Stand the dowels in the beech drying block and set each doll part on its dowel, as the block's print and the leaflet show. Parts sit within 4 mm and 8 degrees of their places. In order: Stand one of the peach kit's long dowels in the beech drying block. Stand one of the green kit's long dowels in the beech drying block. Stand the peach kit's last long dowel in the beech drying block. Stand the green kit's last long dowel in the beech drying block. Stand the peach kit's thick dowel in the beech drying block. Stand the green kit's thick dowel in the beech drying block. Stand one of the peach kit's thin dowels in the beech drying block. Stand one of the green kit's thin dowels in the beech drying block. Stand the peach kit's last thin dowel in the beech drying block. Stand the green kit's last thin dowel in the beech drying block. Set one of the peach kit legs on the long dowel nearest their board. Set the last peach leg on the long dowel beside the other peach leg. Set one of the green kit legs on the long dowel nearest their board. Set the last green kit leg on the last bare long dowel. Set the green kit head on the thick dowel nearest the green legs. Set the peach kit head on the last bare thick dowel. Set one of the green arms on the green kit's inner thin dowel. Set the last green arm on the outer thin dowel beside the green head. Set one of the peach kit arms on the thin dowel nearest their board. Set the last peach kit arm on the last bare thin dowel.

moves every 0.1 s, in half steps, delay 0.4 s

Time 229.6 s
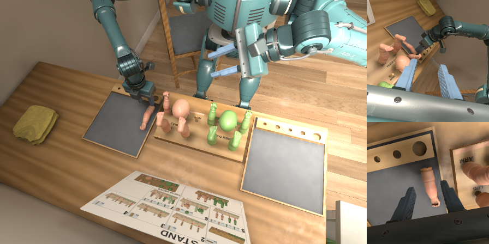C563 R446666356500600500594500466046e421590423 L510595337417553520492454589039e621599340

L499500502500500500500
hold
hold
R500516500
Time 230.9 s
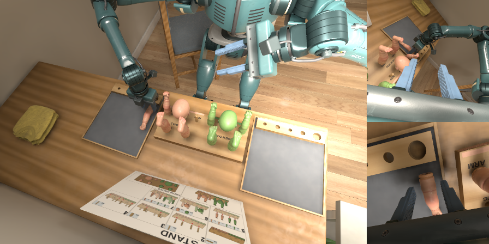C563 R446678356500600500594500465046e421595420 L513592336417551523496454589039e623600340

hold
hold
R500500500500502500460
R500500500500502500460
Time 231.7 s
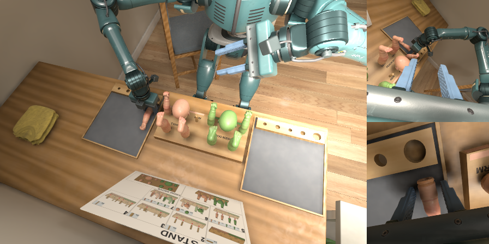C563 R446684356500600500594500465045e421599419 L513592336417551523496454589039e623599340

hold
hold
R500482500 L493504497505504498511
R500460500 L486510492511506496500
R503438499499496497500 L482512492516510494500
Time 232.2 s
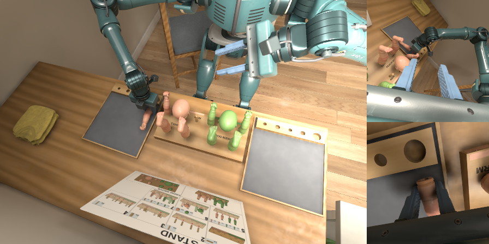C563 R446684356500600500594500465028e421599419 L513592336417551523496454589039e623599340

R507422499496492494500 L484512493517512492500
R515406496494488489500 L484512493517512492500
R522398495494482484500 L484512493519512493500
R527398493492476479500 L484510493516510494500
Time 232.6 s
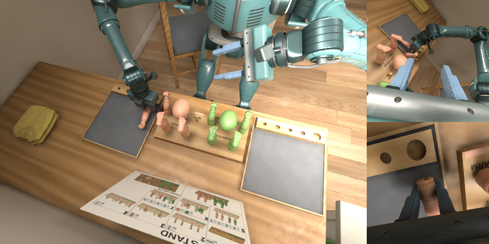C563 R446678356500600500594500466028e420597420 L511593335419551528498449586050e620600339

R530402492491474476500 L487508494511506496500
R532412492489474475500 L493506497
R533422491489472475500e501486507 L499502497501500498500
R533432491489472475500 L500500500
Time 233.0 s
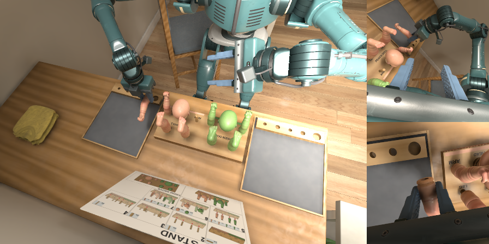C563 R450658355510599495597489477028e419592426 L507596333425551543503438578050e611601337

R535438491489472475500
R534446493489474475500
R535448491489474475500
R535452491488472477500
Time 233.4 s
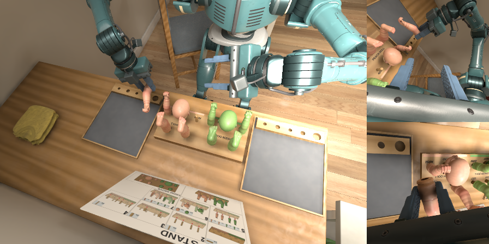C563 R455641353527596492596473496028e419590429 L506597332427551546503436576050e607602337

R534456493488472477500
R534460493489474475500
R534464493489474475500
R536466492489472475500
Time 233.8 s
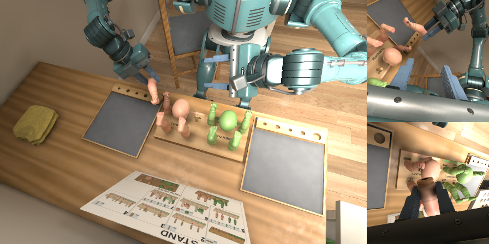C563 R464627352548588492587455521028e419589428 L506597333427551546503436576050e607602337

R536468494489472475500
R536472494489474475500
R536476494489474475500e511508472
R538480493489474475500e512506473
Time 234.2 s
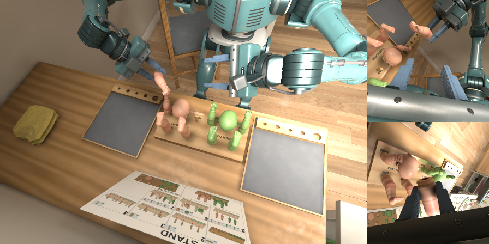C563 R471618350564577496571443542028e420591424 L506597333427551546503436576050e607602337

R538484493489472475500e515512467
R538488493489472475500
R540494494489474475500
R537500495490476478500
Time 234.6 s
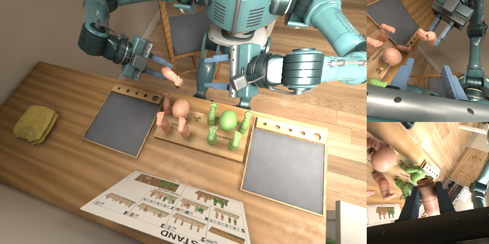C563 R479612349577564505549436560028e422593418 L506597333427551546503436576050e607602337

R534506493490480482500
R529512493493484486500
R523512497496488489500
R512508499498494495500
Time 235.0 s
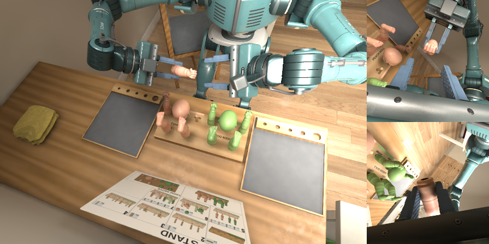C563 R487610347584552516527435571028e426596411 L506597333427551546503436576050e607602337

hold
L500500500
hold
L498502499
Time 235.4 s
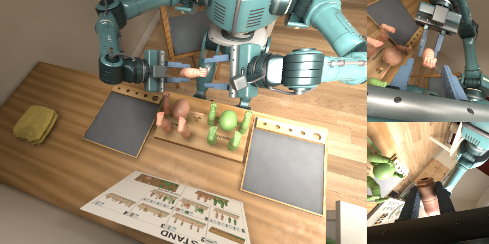C563 R493612346587543524510437577028e429601405 L506597333427551546503436576050e607602337

L491506505
L482510511
L474516519497500501500
L469522521e487504499
L469522519e487500499
L475518517e487504499
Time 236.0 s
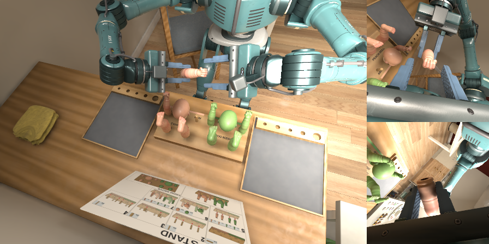C563 R493613346587543525509437577028e429601405 L506597333427551546503436576050e607602337

L481514513
L488512508
L494504504
hold
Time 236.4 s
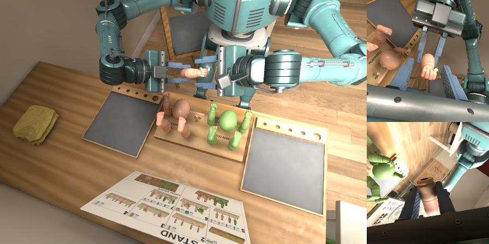C563 R493613346587543525509437577028e429601405 L499601337427551545503436577050e604603337

hold
hold
L501500498500500500460
L500500500500500500460
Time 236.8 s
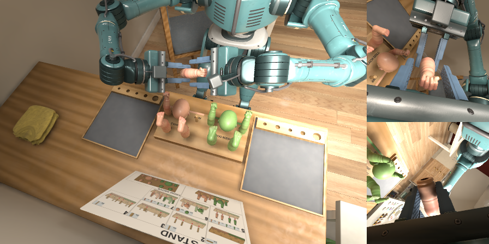C563 R493613346587543525509437577028e429601405 L496603339427551545503436577050e602604336

L500500500500500500460
L500500500500500500463
hold
hold
hold
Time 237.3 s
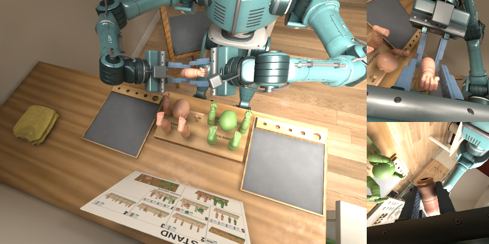C563 R493613346587543525509437577028e429601405 L496603339427551545503436577037e602604336

hold
R500500500500500500518
hold
hold
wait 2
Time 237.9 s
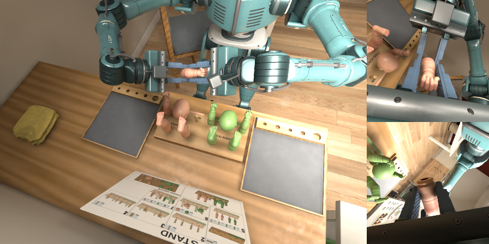C563 R493613346587543525509437577028e429601405 L496603339427551545503436577027e602604336

hold
R493496497
R476488494
R463480490 L500504500499498497500
R455478488 L500514500497494497500
R459480488 L497524501496488494500
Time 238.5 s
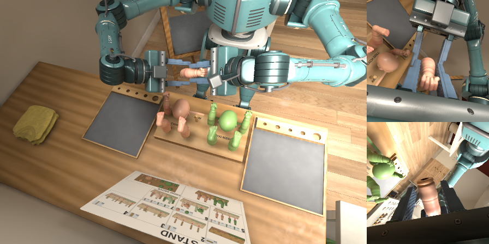C563 R493613346587543525509437577046e429601405 L496603339427551545503436577027e602604336

R469484490 L497530501494482489500
R480490495 L499532502491478485500
L499534502490474482500
L499534502489470482500
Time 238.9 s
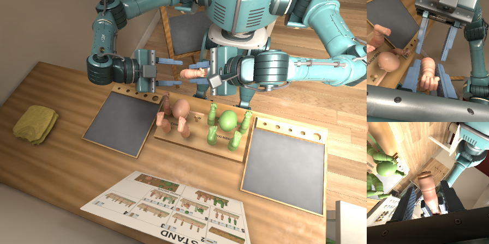C563 R486609344587543525509437577046e430600404 L496605339427553543501437578027e603604336

L499534502489468482500e510454507
L500532500489470480500
L503532499489470480500
L502532501489470480500
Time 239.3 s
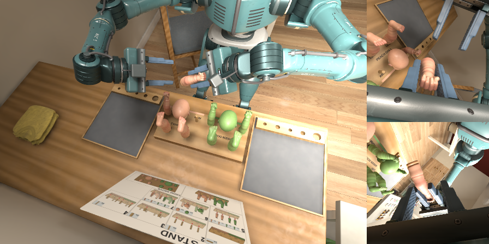C563 R481607343587543525509437577046e431599403 L496611339427561531485441580027e606601337

L502530501489468480500
L502528501489468480500
L504530502489470480500
L504532500489470482500
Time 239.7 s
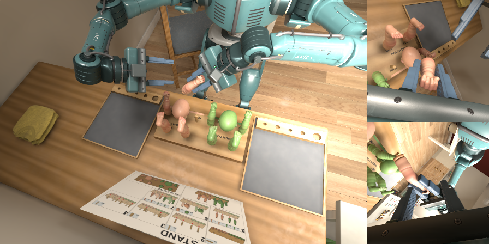C563 R481607343587543525509437577046e431598403 L495619339433574506456454577027e607591338

L504532500489470482500
L506532501489470480500e451466517
L506536501489470480500
L505538502491470481500
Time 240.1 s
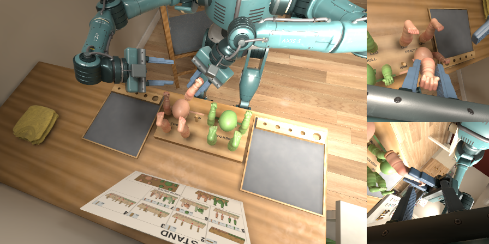C563 R481607343587543525509437577046e431598403 L496626340446583485433468567027e601582341

L505542502490470482500
L505544502490474484500
L504546500491480487500
L502540501495486491500
